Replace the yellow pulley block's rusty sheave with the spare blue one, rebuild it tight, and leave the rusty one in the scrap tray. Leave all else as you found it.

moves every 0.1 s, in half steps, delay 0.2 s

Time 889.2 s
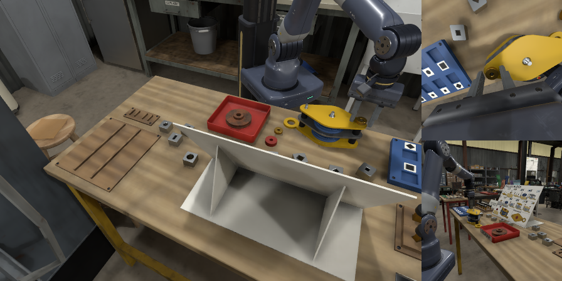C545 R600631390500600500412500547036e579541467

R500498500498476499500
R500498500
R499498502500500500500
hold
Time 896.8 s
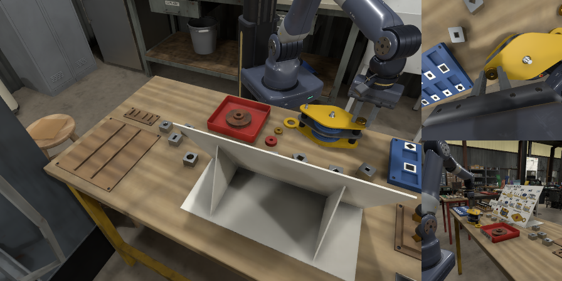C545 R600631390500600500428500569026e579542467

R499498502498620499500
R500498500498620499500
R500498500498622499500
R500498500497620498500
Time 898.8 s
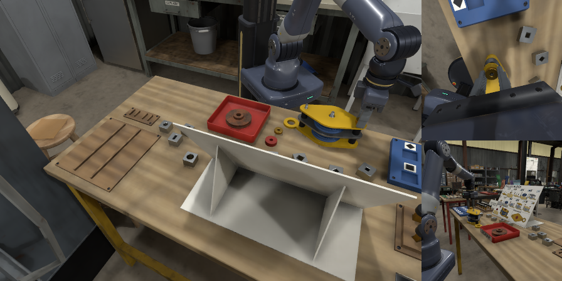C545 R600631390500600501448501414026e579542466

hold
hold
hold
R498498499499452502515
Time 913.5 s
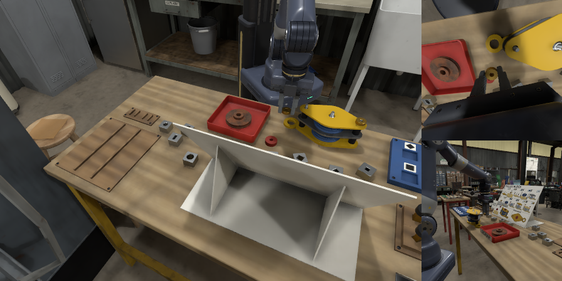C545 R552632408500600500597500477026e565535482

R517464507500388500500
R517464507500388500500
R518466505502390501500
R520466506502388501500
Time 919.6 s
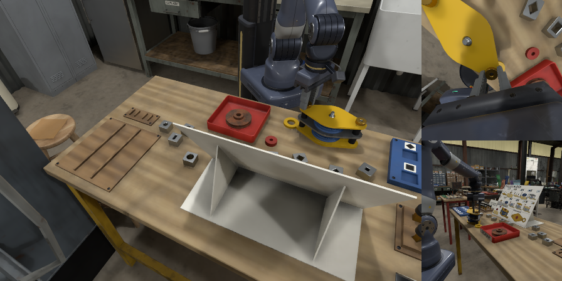C545 R567630412500600500414500450026e568534487

R500500500500504500500
hold
hold
R500500500500450500515
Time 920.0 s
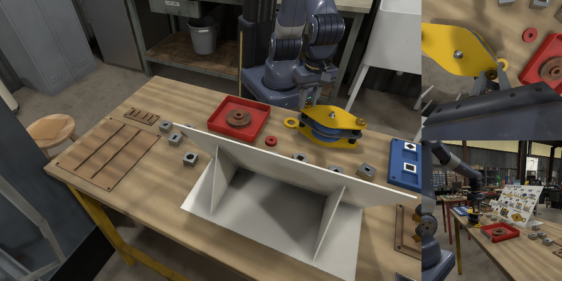C545 R567631412500600500402500479026e568534487

R500498500499400502510
R500498500499382502500
R501500503502382501500
R499500502502378501500
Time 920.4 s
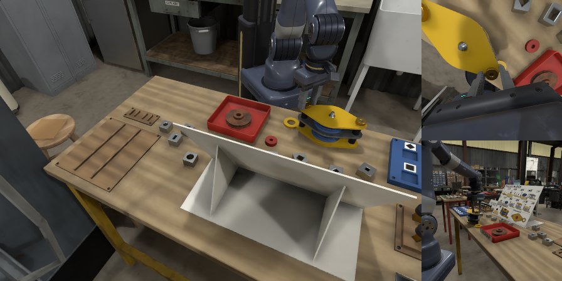C545 R568630411500600500416500446038e568534488

R500500500502378501500
R500500500500380500500
R500500500500378500500
R499498502502378501500
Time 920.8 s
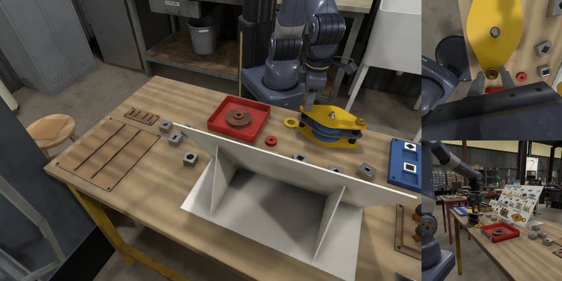C545 R568630412500600500500500400036e568534488

R499500502502378501500
R500500500500380500500
R500500500500382500500
R499500502502380501500
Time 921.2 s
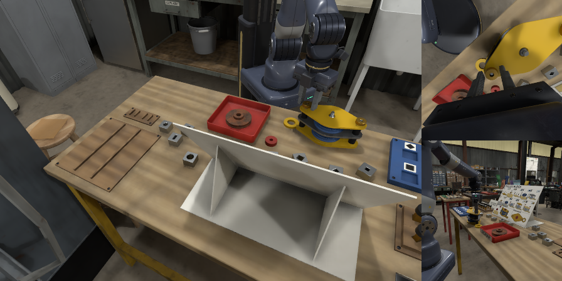C545 R568630412500600500572500431036e568534488

R499500502501380503500
R498498499499380502500
R500498500500380500500
R500500500502378501500
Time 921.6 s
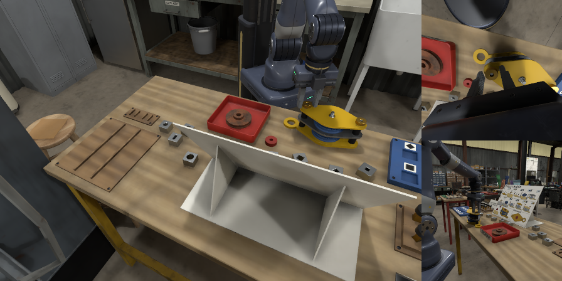C545 R568631412500600500599500512036e568534488

R500500500502380501500
R500500500502380501500
R499500502500380500500
R499500502500380500500
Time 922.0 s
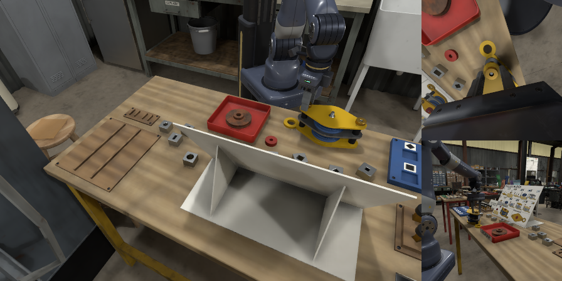C545 R568630412500600500552500586036e568534488

R500498500499382502500
R500498500499378502500
R499500502502378501500
R497500501502378501500
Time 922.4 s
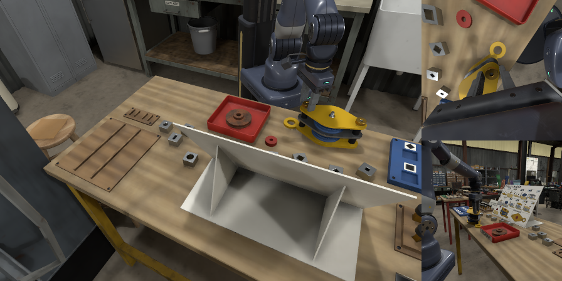C545 R568630412500600500466500594036e568534488

R498500499500386500500
R500500500500428500500
hold
hold
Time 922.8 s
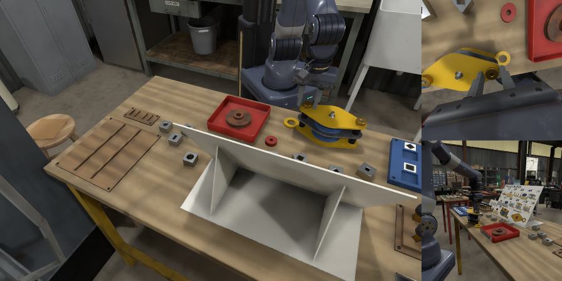C545 R568630412500600500406500533036e568534488

hold
R500498500498550499464
R500498500498600499500
R499500502500618500500
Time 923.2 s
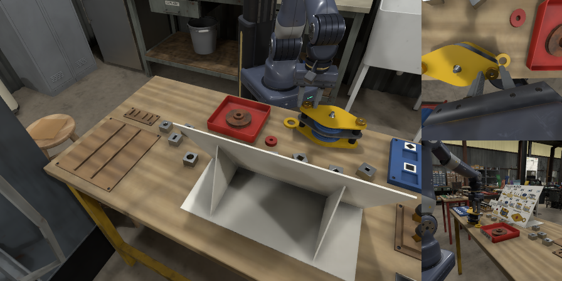C545 R568631412500600500403500522036e568534487

R502500501500622500500
R502500501498620499500
R500500500498620499500
R500500500499620497500
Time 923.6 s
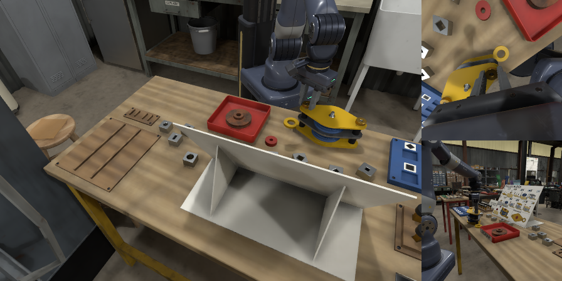C545 R567630412500600500449500586026e568534488

R501500498498620499500
R501500498498622499500
R501500498497622498500
R501500498498622499500
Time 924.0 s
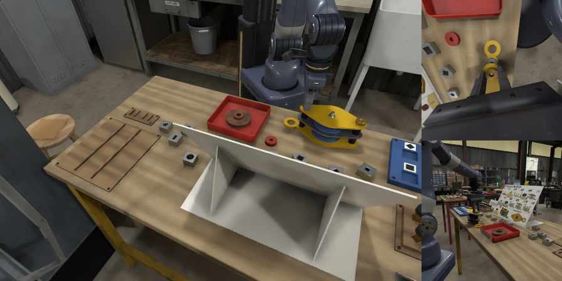C545 R567631412500600501535500594026e568534487

R501500498498622499500
R500500500498620499500
R500500500498620499500
R500500500497622501500
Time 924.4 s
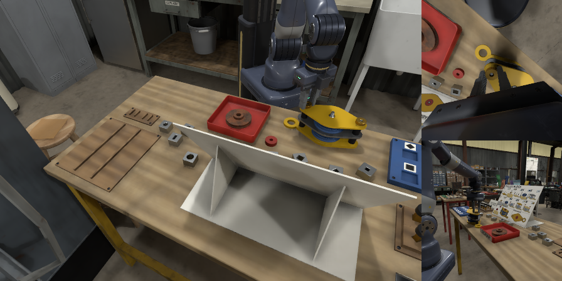C545 R568631412500600501595500530026e568534487

R500500500497622501500
R500500500498620499500
R500500500498622499500
R500500500498620499500
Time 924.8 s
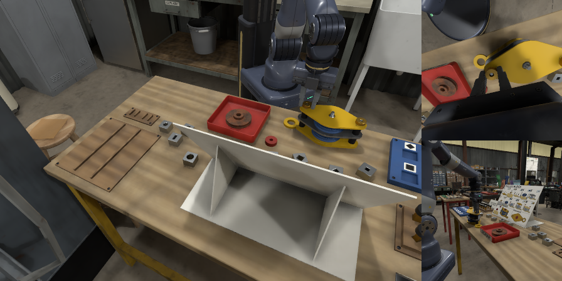C545 R568631412500600500583500445026e568534487

R500500500498620499500
R500500500498620499500
R500500500497620501500
R500500500497622501500
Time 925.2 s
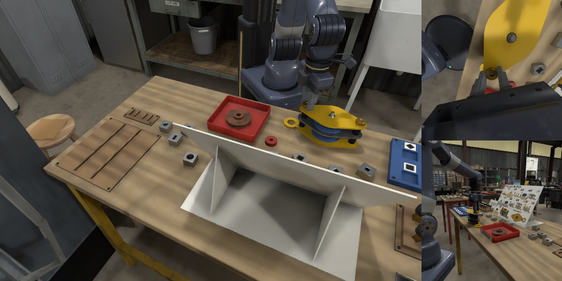C545 R568631412500600501497501400026e568534487

R500500500496622499500
R500500500496620499500
R500500500497614501500
R500500500500570500500
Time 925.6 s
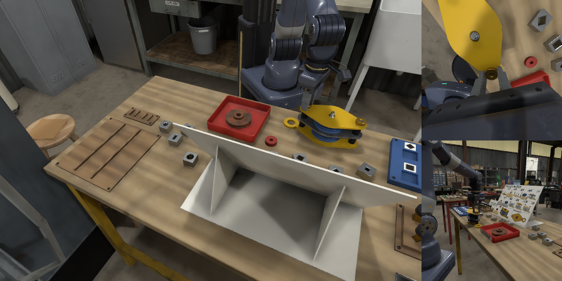C545 R568631411500600500420500440026e568534487

R500500500500528500500
hold
hold
R502500501500448500515
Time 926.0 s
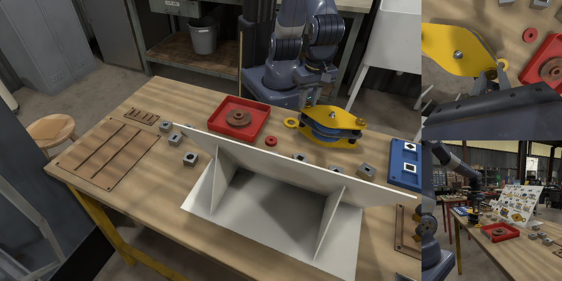C545 R567631411500600500402500479026e568534487

R502500501500398500510
R499498502499380502500
R497498501499380502500
R499500502502378501500
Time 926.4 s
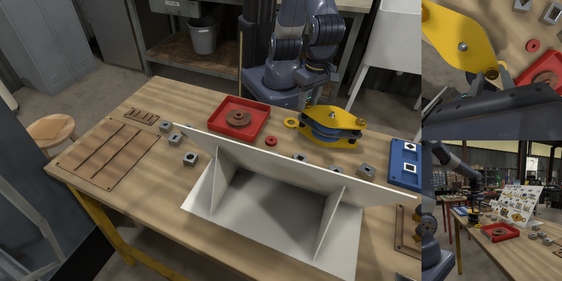C545 R568631412500600500416500446037e568534487

R500500500502380501500
R500500500500378500500
R500500500500378500500
R499500502502380501500
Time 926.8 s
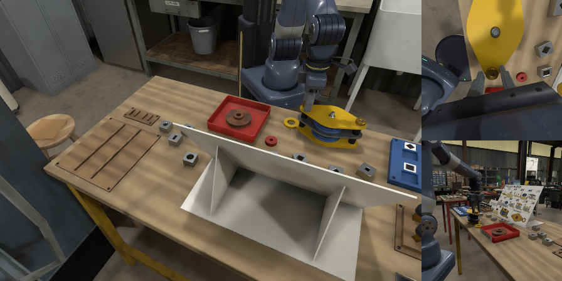C545 R568631412500600500489500401036e568534488

R499500502502382501500
R500500500502378501500
R500500500500378500500
R500498500500380500500
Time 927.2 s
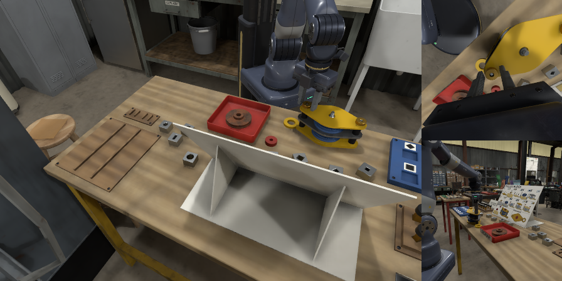C545 R568631412500600500571500430036e568534488

R499498502499380502500
R500500500501380503500
R500500500502378501500
R498500499502378501500
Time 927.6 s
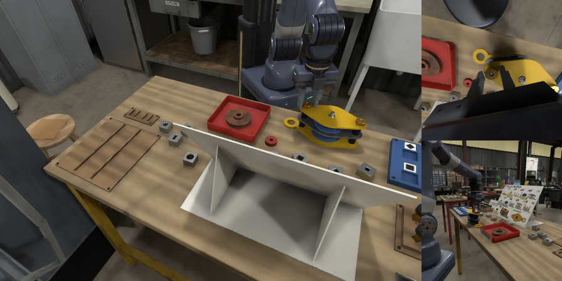C545 R568631412500600499599500512036e568534488

R497500501500380500500
R499500502500380500500
R499498502499380502500
R500498500501378503500
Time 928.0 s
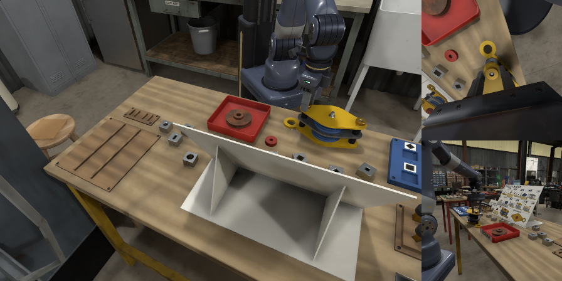C545 R568631411500600500552500585036e568534487

R500500500502378501500
R500500500502378501500
R499500502500378500500
R500498500500382500500
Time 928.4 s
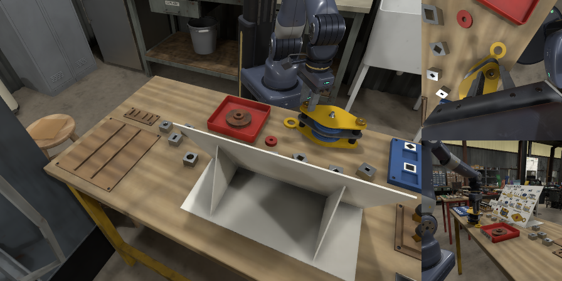C545 R568631412500600500466500594036e568534487

R500500500500388500500
R500500500500430500500
R499500502500474500500
hold
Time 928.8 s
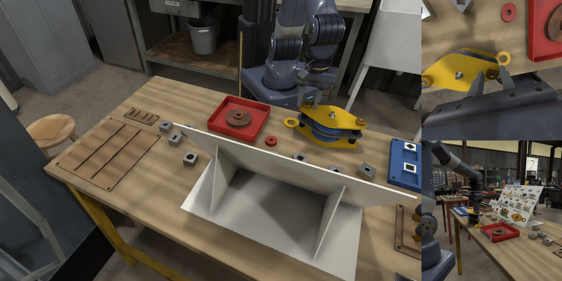C545 R568631411500600500406500533036e568534487

hold
R500500500500550500464
R500500500500600500500
R500498500498618499500
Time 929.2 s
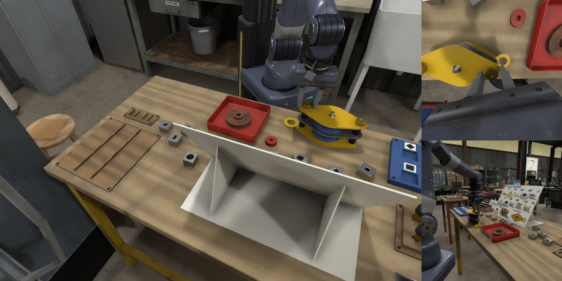C545 R568631412500600500404500527036e568534487

R500498500498620499500
R500498500498620499500
R500498500498620499500
R500498500498618499500
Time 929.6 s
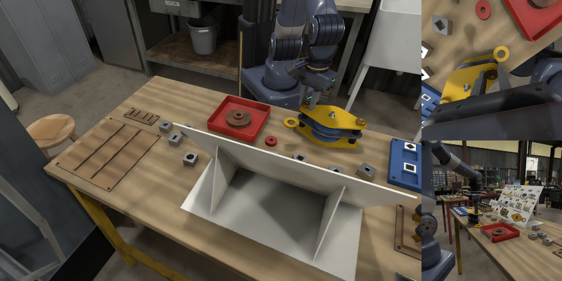C545 R567631412500600500459500591026e568534487

R500498500498622499500
R500498500498620499500
R500498500498622499500
R500498500498620499500
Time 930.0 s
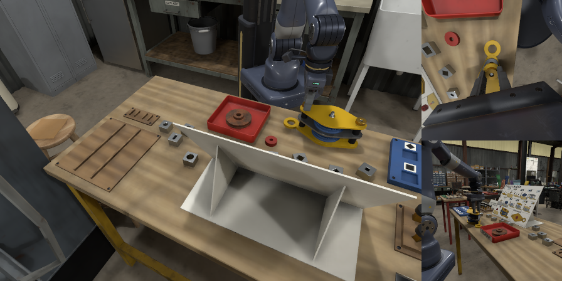C545 R567631412500600501535499594026e568534487

R500498500497622501500
R500498500497620501500
R500498500497622501500
R500498500498622499500
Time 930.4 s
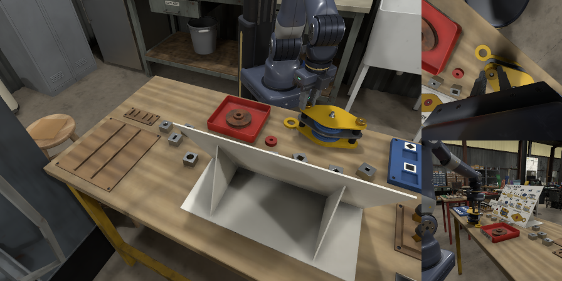C545 R568631412500600501595500531026e568534487

R500498500498622499500
R500498500498622499500
R500498500498622499500
R500498500498622499500
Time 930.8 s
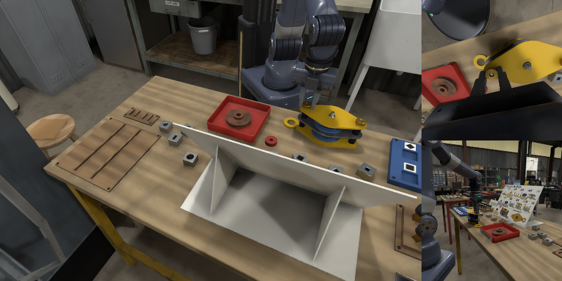C545 R568631412500600500577501436026e568534487

R500498500498620499500
R500498500496622499500
R500498500496620499500
R500498500498620499500
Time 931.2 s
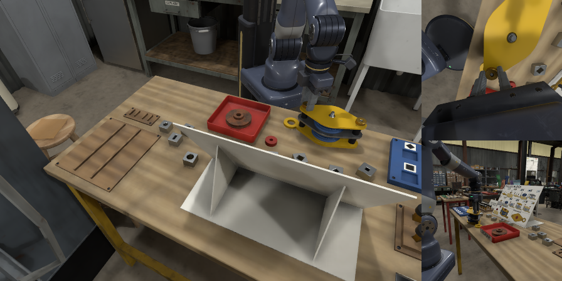C545 R568631412500600501508501400026e568534487

R500498500498620499500
R500498500498620499500
R500498500498612499500
R500498500498570499500
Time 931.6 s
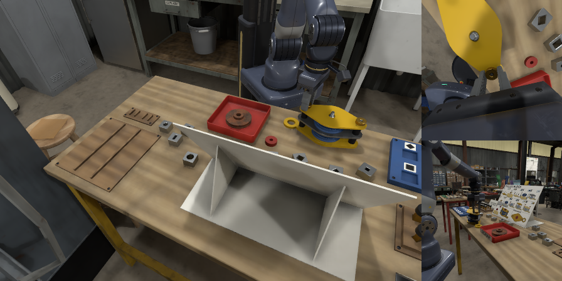C545 R568631412500600500420500441026e568534487

R500498500498526499500
hold
hold
R500498500500450500515
